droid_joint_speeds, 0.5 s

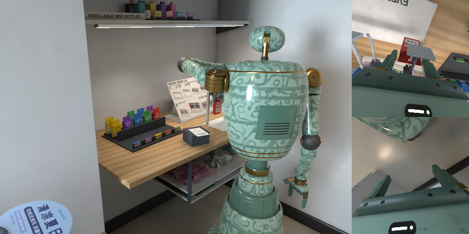R joints -18 -1 17 60 22 -43 66, 87 -311 467, 0 0 -100, 98 18 0, 110. L joints 106 27 -103 103 117 -101 145, 485 119 1001, 14 12 -98, -62 79 0, 66. Torso joints 339. Base. Camera -1273 557 1500, 94 -8 -33, -9 -100 1

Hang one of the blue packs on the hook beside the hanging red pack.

[0.00, 0.00, 0.00, 0.00, 0.00, 0.00, 0.00, 0.00, 0.11, 0.00, 0.02, 0.00, 0.14, -0.06, 0.00, 0.40, 0.000, 0.000, 0.000, 0.000]
